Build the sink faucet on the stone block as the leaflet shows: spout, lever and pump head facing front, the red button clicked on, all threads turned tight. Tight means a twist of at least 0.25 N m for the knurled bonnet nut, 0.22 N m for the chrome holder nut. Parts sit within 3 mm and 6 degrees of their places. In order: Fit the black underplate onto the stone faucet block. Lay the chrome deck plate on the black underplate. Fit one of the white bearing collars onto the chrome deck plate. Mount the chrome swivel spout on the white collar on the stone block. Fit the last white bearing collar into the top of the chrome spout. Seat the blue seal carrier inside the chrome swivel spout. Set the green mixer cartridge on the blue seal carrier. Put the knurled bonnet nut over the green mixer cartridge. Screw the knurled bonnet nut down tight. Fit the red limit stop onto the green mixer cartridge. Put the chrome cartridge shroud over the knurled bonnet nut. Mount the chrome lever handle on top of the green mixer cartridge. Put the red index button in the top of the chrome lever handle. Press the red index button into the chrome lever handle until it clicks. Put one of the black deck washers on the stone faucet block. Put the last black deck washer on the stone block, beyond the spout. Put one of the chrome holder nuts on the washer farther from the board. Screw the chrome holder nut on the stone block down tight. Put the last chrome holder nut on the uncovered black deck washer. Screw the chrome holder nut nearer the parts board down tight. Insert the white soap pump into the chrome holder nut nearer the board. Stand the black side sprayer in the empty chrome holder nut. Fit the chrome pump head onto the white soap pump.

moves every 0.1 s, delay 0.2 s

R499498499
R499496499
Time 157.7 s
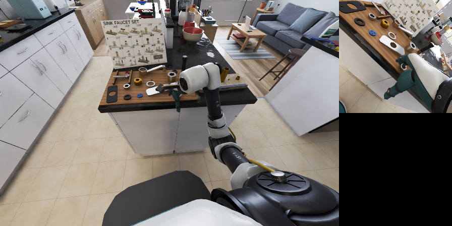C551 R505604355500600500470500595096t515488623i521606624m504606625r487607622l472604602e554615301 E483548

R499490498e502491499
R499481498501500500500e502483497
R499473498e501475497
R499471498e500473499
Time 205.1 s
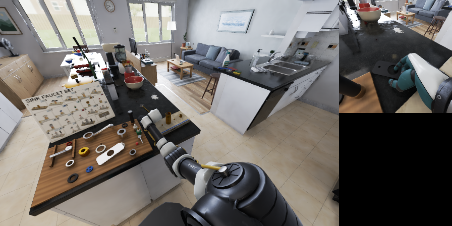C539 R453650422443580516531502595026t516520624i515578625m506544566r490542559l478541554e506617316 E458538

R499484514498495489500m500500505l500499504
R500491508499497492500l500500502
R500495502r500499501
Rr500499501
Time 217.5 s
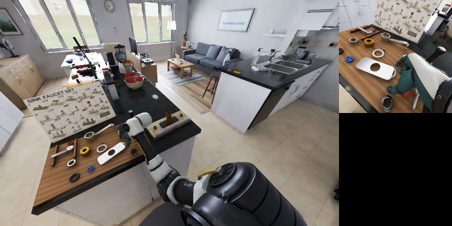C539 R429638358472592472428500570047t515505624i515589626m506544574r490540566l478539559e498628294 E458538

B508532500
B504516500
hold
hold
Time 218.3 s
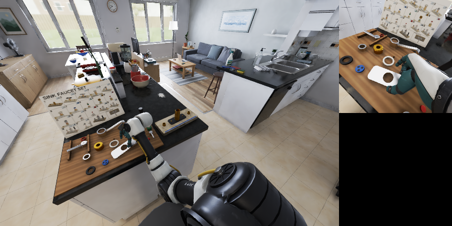C539 R430638359472592472428500570047t515505624i515589626m506544574r490540566l478539559e499628294 E458538

hold
hold
hold
hold
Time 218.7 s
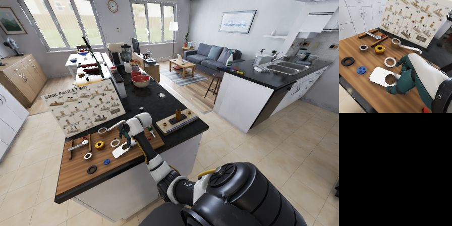C538 R431638359473592472428500570047t515505624i515589626m506544574r490540566l478539559e500628295 E458538

R500508498500501500500
R501517498501502499500
R501522498
R501519498
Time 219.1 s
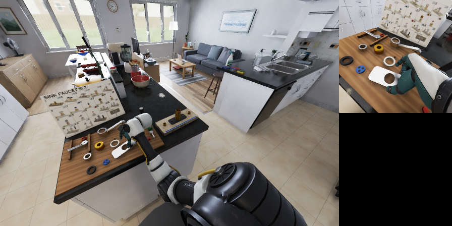C539 R431640359473592472429500570047t515505624i515589626m506544574r490540566l478539559e500628295 E458538

R501515499
R501511499
R500505499
hold
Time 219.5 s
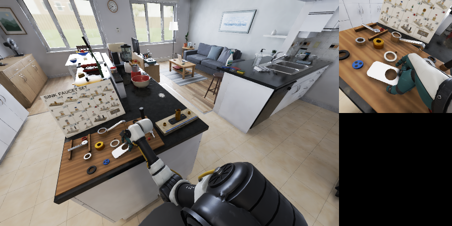C539 R431648359473592473429500571047t515505624i515589626m506544574r490540566l478539559e502630292 E458538

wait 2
Rt500505500i500496500
hold
Rt500505500i500496500
Rt500504500i500496500
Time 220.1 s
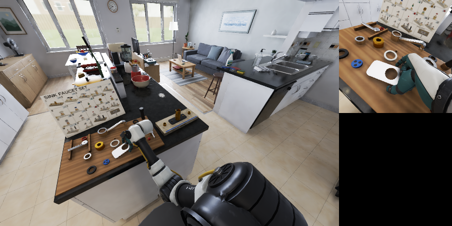C539 R431649359473592473430500571046t515505624i515589626m506544574r490540566l478539559e503630292 E458538

Rt500504500i500496500
Rt500499500i500496500
Rt500499500i500499500
Rt501508500i501492500m500500499r500500499l500500499
Rt501517498i502484498m500500497r500500497l501500497
Rt501523497i502478497
Rm500500497r500500497
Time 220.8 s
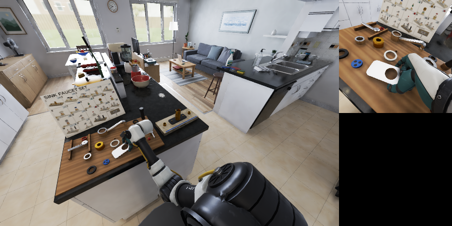C539 R431649359473592473430500571037t515511625i515582626m506544574r490540565l478539559e503630292 E458538

Rt501523496i502477496m500500497r500500497l501500498
Rm500500497l500500498
Rm500500497r500500497l500500498
Rm500500497r500500497l500500498
R500496499
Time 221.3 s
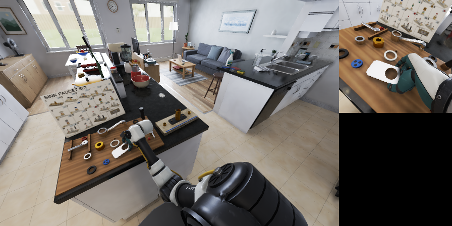C539 R431649359473592473430500571035t515512624i515581625m506544569r490540561l479539555e503630292 E458538

R502486501m500500497r500501498l500501498
R507475504500501500500
R519470513499502501500t502522497m500500497r500501498
R532470522
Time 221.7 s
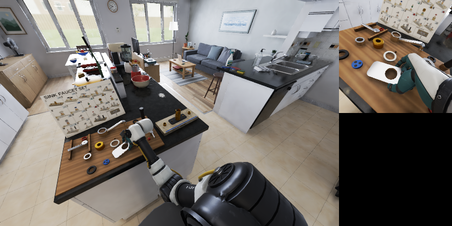C539 R432646360473593473430500571035t514512624i515581625m506544565r490541558l479540553e503630292 E458538

R540472528499502501500m500501498r499501499l500501499
R541472529499502501500
R541472529499503501500
R540472529499502502500r500502499
